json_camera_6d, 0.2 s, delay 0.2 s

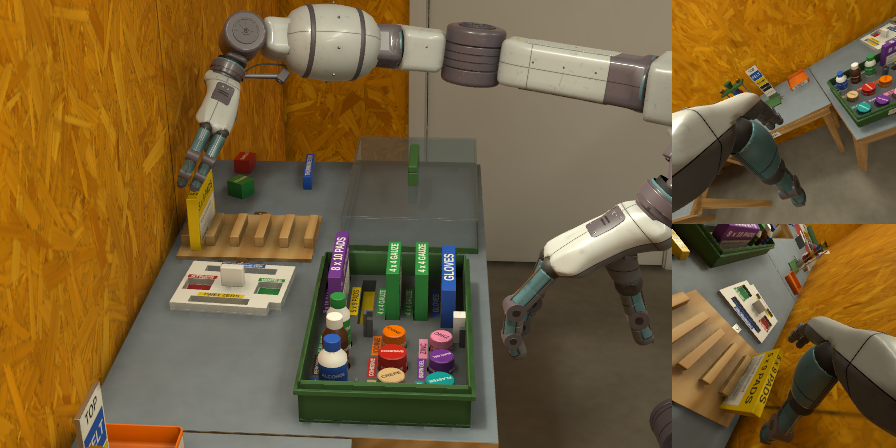R -251 -107 1974, -40 81 43, -8 44 -90, 119, tips 21 -27 144, 30 143 145, 6 144 146. L 271 123 1194, 2 90 44, 100 -4 3, 119, tips 21 14 152, 30 -130 154, 6 -130 154. Base. Camera 913, -2 -90 -44
{"right": {"position": [-0.251, -0.107, 1.974], "rotation": [0.913, 0.391, 0.115, -0.075, 0.439, -0.895], "gripper": 0.119, "thumb": [0.021, -0.027, 0.144], "index": [0.030, 0.143, 0.145], "middle": [0.006, 0.144, 0.146]}, "left": {"position": [0.271, 0.123, 1.194], "rotation": [-0.046, -0.438, 0.898, 0.999, -0.041, 0.032], "gripper": 0.119, "thumb": [0.021, 0.014, 0.152], "index": [0.030, -0.130, 0.154], "middle": [0.006, -0.130, 0.154]}, "base": [0.000, 0.000, 0.000]}

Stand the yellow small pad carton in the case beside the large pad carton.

{"right": {"position": [-0.250, -0.100, 1.978], "rotation": [0.913, 0.391, 0.114, -0.077, 0.441, -0.894], "gripper": 0.119, "thumb": [0.022, -0.028, 0.144], "index": [0.030, 0.143, 0.145], "middle": [0.006, 0.144, 0.146]}, "left": {"position": [0.271, 0.123, 1.194], "rotation": [-0.046, -0.438, 0.898, 0.999, -0.041, 0.031], "gripper": 0.119, "thumb": [0.021, 0.014, 0.152], "index": [0.030, -0.130, 0.154], "middle": [0.006, -0.130, 0.154]}, "base": [0.000, 0.000, 0.000]}
